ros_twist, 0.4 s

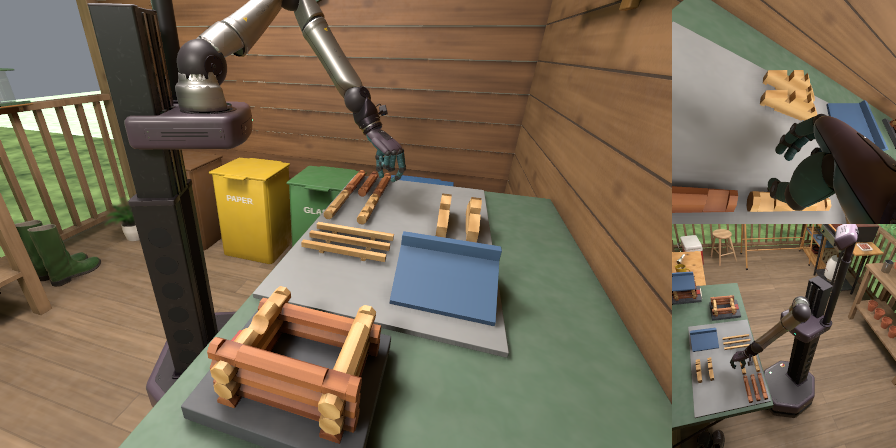R 554 6 104, 0 -1 -100, 72 -69 0, 31, tips 15 24 124, 24 70 125, 6 70 125, -10 40 66, -22 39 60. Base. Camera 305 -966 438, 9 89 -45, 100 -9 2

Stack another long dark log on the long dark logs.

twist: {linear: {x: 0.027, y: 0.222, z: -0.048}, angular: {x: 0.00, y: 0.00, z: 0.62}}
gripper: {position: 0.030}
thumb: {thumb_x: 0.000, thumb_y: 0.000, thumb_z: 0.000}
index: {index_x: 0.000, index_y: 0.000, index_z: 0.000}
middle: {middle_x: 0.000, middle_y: 0.000, middle_z: 0.000}
ring: {ring_x: 0.000, ring_y: 0.000, ring_z: 0.000}
little: {little_x: 0.000, little_y: 0.000, little_z: 0.000}
cmd_vel: {linear: {x: 0.000, y: 0.000}, angular: {z: 0.000}}
